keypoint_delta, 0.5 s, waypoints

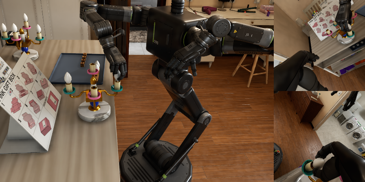R -60 586 1083, -4 100 0, 67 2 -74, 25, tips 15 26 125, 24 66 125, 6 66 126, -10 40 60, -21 40 54. L 196 469 901, 0 100 0, 97 0 23, 96, tips 15 12 123, 21 -106 124, 4 -106 125, -13 -107 122, -28 -104 102. Base. Camera 1652, 3 52 85, 100 -5 0

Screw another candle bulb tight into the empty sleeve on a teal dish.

R501500499532502497469500504t501513497i500494499m500492497r500501497l500501498 L501500499499500500499500500 B500500500
